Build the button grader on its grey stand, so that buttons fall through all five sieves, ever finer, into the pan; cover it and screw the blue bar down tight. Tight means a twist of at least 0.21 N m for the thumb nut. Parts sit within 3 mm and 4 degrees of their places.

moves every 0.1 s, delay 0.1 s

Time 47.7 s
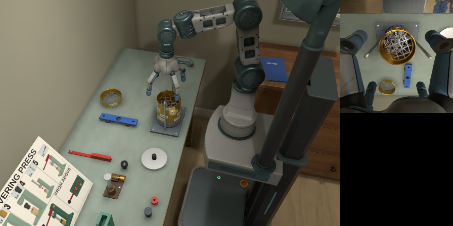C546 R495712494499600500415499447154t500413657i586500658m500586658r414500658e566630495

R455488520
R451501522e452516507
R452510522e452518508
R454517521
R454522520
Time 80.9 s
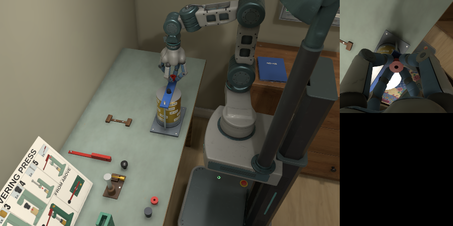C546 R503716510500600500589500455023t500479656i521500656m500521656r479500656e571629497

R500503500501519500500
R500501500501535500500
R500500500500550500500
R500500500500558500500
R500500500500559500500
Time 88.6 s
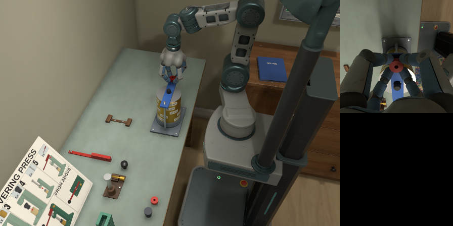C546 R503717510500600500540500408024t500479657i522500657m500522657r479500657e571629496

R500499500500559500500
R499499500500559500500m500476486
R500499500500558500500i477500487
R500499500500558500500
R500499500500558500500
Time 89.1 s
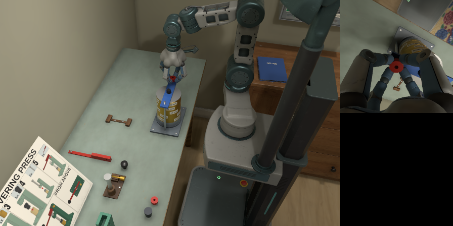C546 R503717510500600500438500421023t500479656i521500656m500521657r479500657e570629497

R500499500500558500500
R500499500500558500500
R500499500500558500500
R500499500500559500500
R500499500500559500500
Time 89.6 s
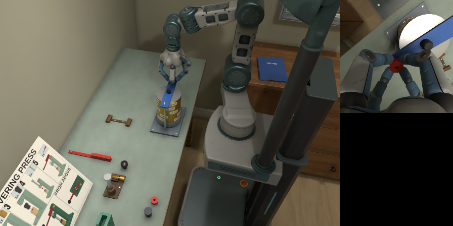C546 R503718510500600500404500528023t500479656i521500656m500521657r479500657e570629497

R500499500500558500500
R500499500500558500500
R500499500500558500500
R500499500500558500500e501500502
R500499500500558500500
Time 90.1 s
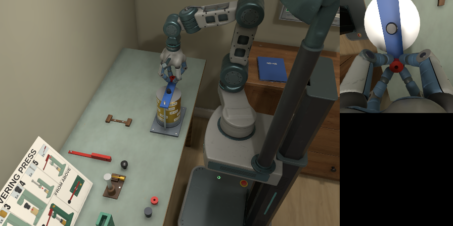C546 R503718510501600500478500598023t500479656i521500656m500521657r479500657e570629496

R500499500500558501500
R500499500500559500500
R500499500500559500500
R500499500500558500500
R500499500500558500500
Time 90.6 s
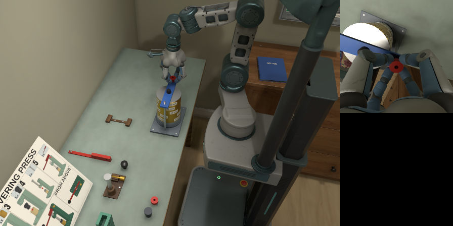C546 R503718510500600500569500573023t500479656i521500656m500521657r479500657e570629496

R500499500500558500500
R500499500500554500500t500515492m499475485e501500502
R500499500500535500500
hold
hold
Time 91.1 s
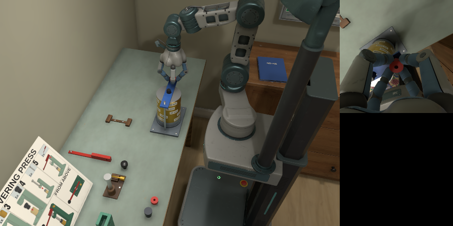C546 R503718510500600500600500497023t500479656i521500656m500521656r479500657e570629496

Rt500513494i481500489m499479488r521500488
Rt500510496i485500492m499483491r517500491
Rm499483491
R500498500m499482491
Rm499482491
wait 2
R500498500500499500500t500505498i492500497m499491496r509500496
R500498500500495500500t500500499i499500500m500500499r499500500
R500498500500481500500t500498500i502500500m500502500r498500500
R500499500500466500500t500496500i504500500m500504500r496500500
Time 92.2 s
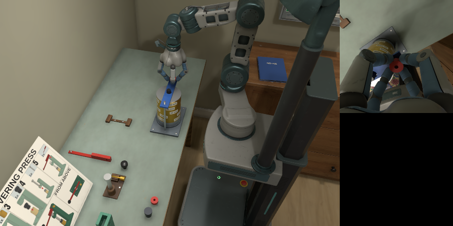C546 R503717510500600500600500500025t500478657i522500657m500522657r478500657e570629496

R500499500500453500500t500493500i507500500m500507500r493500500
R500500500500446500500
R501500500500442500500i504500500
R501500500500442500500t500498500i502500500
R500500500500442500500t500499500
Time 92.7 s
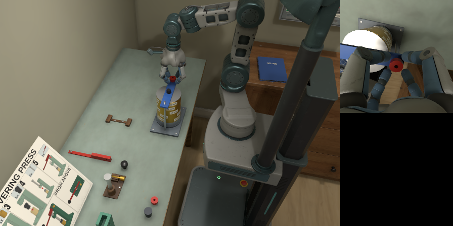C546 R503717510500600500565500576040t500471657i529500657m500529657r470500657e570629496

R500500500500442500500t500499501m500501501
R500500500500442500500
R500500500500442500500i501500500
R500500500500441500500
R500500500500441500500
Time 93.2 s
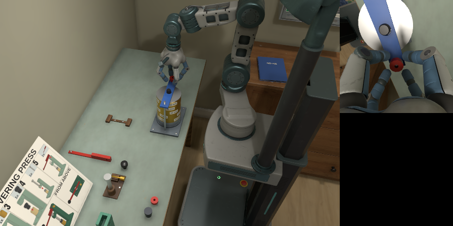C546 R503717510500600500455500589043t500469658i530500657m500531658r470500657e570629496

R500500499500442500500
R500500499500442500500
R500500500500442500500
R500500500500442500500
R500500500500442500500
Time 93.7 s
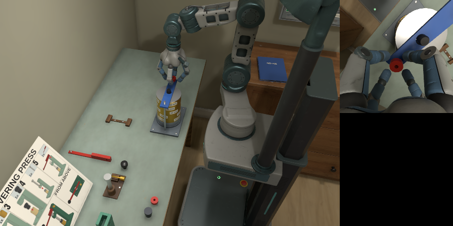C546 R503717510500600500401500513043t500469658i531500657m500531658r470500657e571629496

R500500500501442500500
R500500500501442500500
R500500500500442500500
R500500500500442500500
R500500500500441500500
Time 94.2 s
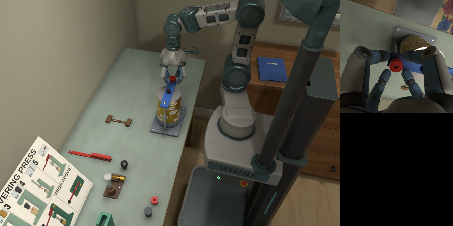C546 R503717510500600500442500419043t500469658i531500657m500531658r470500657e570629497

R500500500500441500500
R500500500500442500500
R500499500501442500500
R500499499501442501500
R500500499500442500500
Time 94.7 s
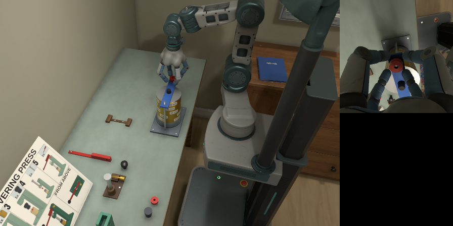C546 R504717510500600500544500410043t500469658i531500657m500531658r470500657e570629497

R500500500500446500500
R499500501500466500500
R500500500500487500500
hold
hold
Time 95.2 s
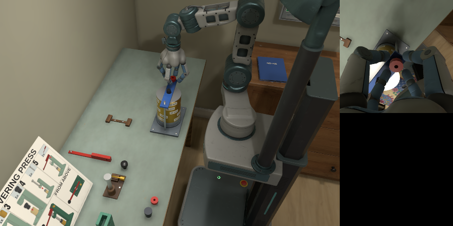C546 R503717510500600500593500464043t500469658i531500657m500531658r470500657e570629497

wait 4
R500501500
hold
R500500500
hold
R500500500500501500500t500512500i489500500m500487500r511500500
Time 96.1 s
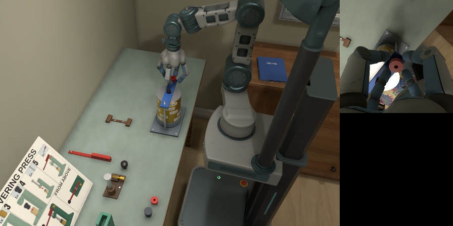C546 R504717510500600500593500463043t500469658i531500657m500531658r470500657e570629497

R500500500500502500500
R500500500500512500500t500511499i489500500m500488499r512500500
R500500500500527500500t500501499i495500500m500498499r501500500
R500500500500541500500t500505497i495500497m500492496r506500497
R500500500500550500500t500512494i486500492m500482491r516500491
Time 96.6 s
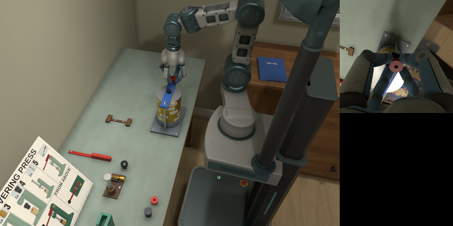C546 R503717510500600500579500439025t500478658i522500658m500522659r477500658e570629497

R500500500500556500500t500518491i477500486m500473485r525500485
R500500500500558500500t500519490i475500485m500471483r527500484e500500503
R500499500500559500500i476500486
R500499500500559500500t500518491r526500485
R500499500500558500500
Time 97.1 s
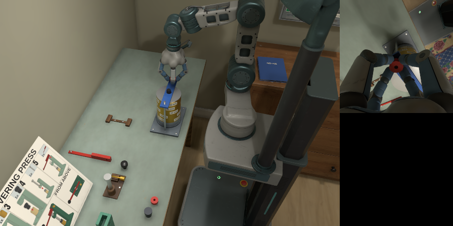C546 R503718510500600500488500401021t500480657i520500656m500520658r479500657e570629497

R500499500500558500500
R500499500500558500500
R500499500500558500500
R500499500500559500500
R500499500500559500500
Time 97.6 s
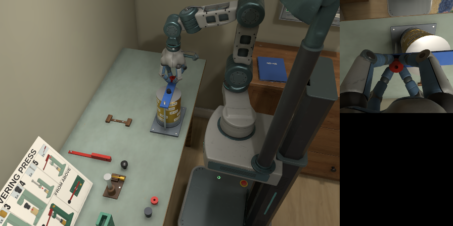C546 R503718510500600500404500474021t500480657i520500657m500520658r479500657e570629497

R500499500500558500500
R500499500500558500500
R500499500499558500500
R500499500499558500500
R500499500500558500500
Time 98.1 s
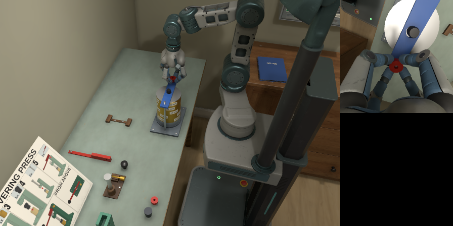C546 R503718510500600500424500564021t500480657i520500657m500520658r479500657e570629496

R500499500500559500500e501500502
R501499500500559500500
R501499500500558500500
R500499500500558500500
R500499500500558500500
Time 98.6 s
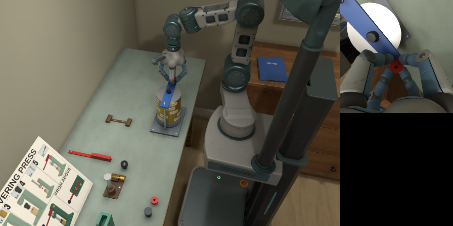C546 R503718510500600500521500598021t500480657i520500657m500520658r479500657e570629497

R500499500500559500500
R500499500500559500500
R500499500500558500500
R500499500500558500500
R500499500500545500500e502500502
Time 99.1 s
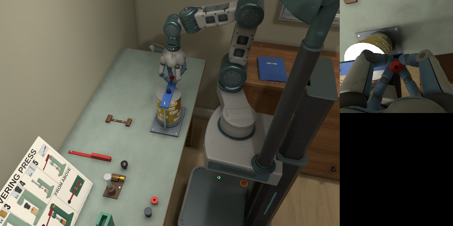C546 R503718510500600500598500518021t500480657i520500656m500520658r479500657e570629495

R500499500500523500500
hold
hold
hold
R500499500500498501500t500509496i487500494m500485493r514500493
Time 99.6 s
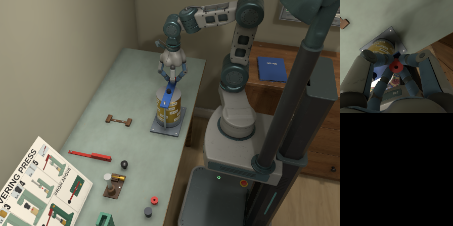C546 R503718510500600500600500497021t500480657i520500656m500520658r479500657e570629496

R500499500500494500500t500501500i501500500m500501500r501500500
R500499499500481500500t500498500i502500500m500502500r498500500
R500500499500466500500t500496500i504500500m500504500r496500500
R500500500500453500500t500493499i507500499m500507499r493500499
R500500500500446500500t500493500i507500500m500507499r494500500
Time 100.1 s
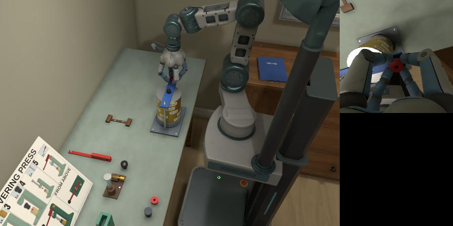C546 R503718510500600500591500542032t500475657i525500657m500525658r475500657e570629496

R500500500500442500500t500496500i504500500m500504499
R500500500500441500500i501500501m500501500r499500500
R500500500500442500500
R500500500500442500500
R500500500500442500500
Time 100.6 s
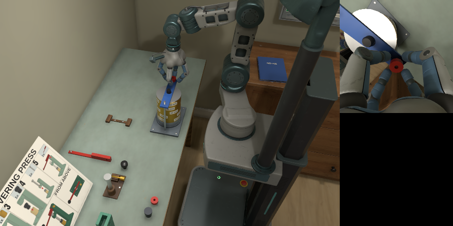C546 R503718510500600500506500600039t500471657i529500658m500529657r471500657e570629496

R500500500500442500500
R500500500500442500500
R500500500500442500500
R500500500500442500500
R500500500500441500500
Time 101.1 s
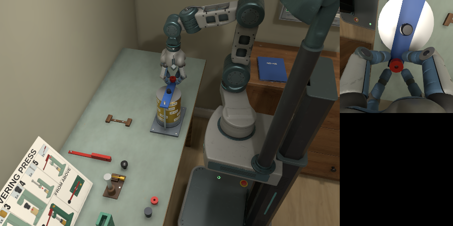C546 R503718510500600500421500562039t500471657i529500658m500529657r471500657e570629496

R500500500500441500500
R500500500500442500500
R500500500500442500500
R500500500500442500500
R500500499501442500500
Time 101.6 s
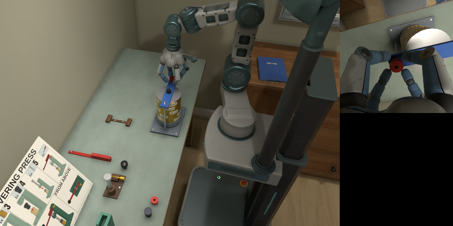C546 R503718510500600500409500459039t500471657i529500658m500529657r471500657e570629497

R500500499501442500500
R500500500500442500500
R500500500500442500500
R500499500500441500500
R500499500501441500500
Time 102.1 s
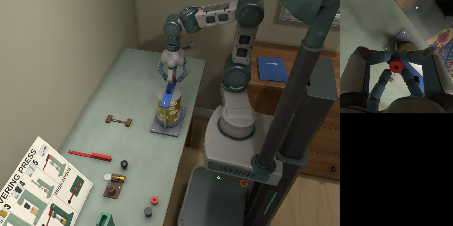C546 R503718510500600500492500400039t500471657i529500658m500529657r471500657e570629497

R500500500501442500500
R500500500500442500500
R500500500500442500500
R500500500500446500500
R500500500500466500500
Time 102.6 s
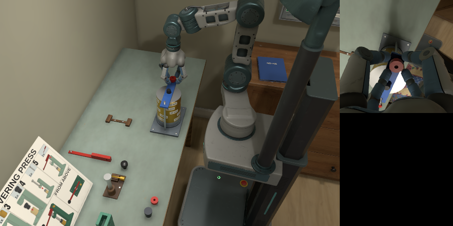C546 R503718510500600500584500446039t500471657i529500658m500529657r471500657e570629497

R500500500500487500500
hold
hold
R500500500500502500500t500505500i494500500m500494500r505500500
R500500500500506500500t500511500i488500500m500488500r511500500
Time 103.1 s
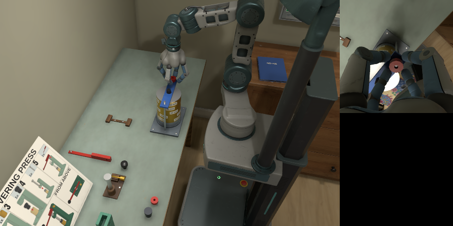C546 R503718510500600500593500464039t500471657i529500658m500529657r472500657e570629497

R500500500500519500500t500511500i489500500m500489500r511500500
R500500500500534500500t500502499i495500498m500496498r504500498
R500500500500547500500t500507495i487500492m500487492r513500493
R500501500500555500500t500514492i477500486m500477486r522500487
R500500500500558500500t500516491i475500485m500475485r525500485
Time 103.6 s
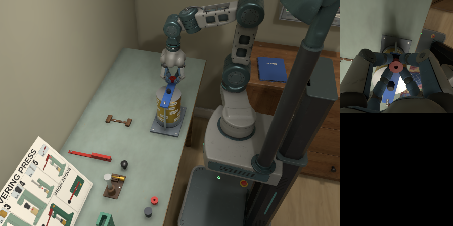C546 R503718510500600500551500414024t500478656i521500657m500521657r478500657e570629496

R500499500500558500500m500476486e501500503
R500499500500558500500
R500498500500559500500t500514493r523500487
R499499500500559500500
R500498500500558500500
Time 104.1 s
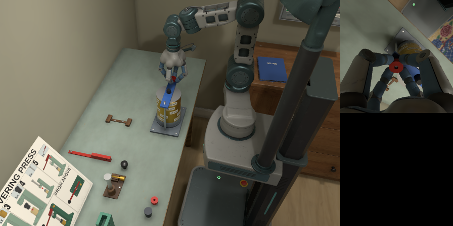C546 R503718510500600500457500410023t500479656i521500657m500521656r479500656e570629497

R500498500500558500500
R500499500500559500500
R500499500500559500500
R500498500500558500500
R500498500500558500500
